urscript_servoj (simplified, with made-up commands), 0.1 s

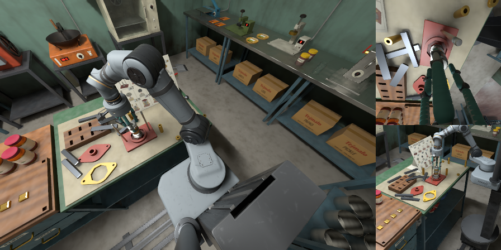R joints 18 -54 26 98 -18 66 53, 506 176 153, 0 0 -100, -56 -83 -1, 61. Torso joints 725. Base. Camera -1 129 746, 46 -31 -83, -56 -83 0
servoj([0.3056, -0.9510, 0.4451, 1.7054, -0.3150, 1.1553, 0.9291])
rq_move(133)
set_torso([0.725])
set_base([0.000, 0.000, 0.0000])

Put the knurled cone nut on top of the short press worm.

servoj([0.2941, -0.9367, 0.4216, 1.6851, -0.3323, 1.2083, 0.9092])
